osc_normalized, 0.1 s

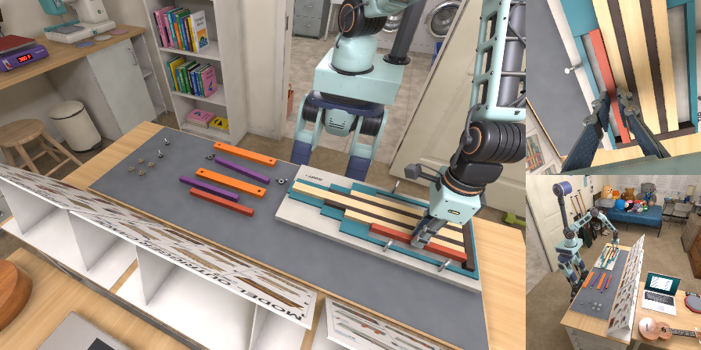R 495 298 72, 0 0 -100, -100 0 0, 15. Base. Camera 950 106 610, -64 -31 -71, -42 91 -1

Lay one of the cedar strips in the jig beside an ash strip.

[0.001, 0.003, 0.000, 0.000, 0.000, 0.000, 0.64, 0.000, 0.000, 0.000]
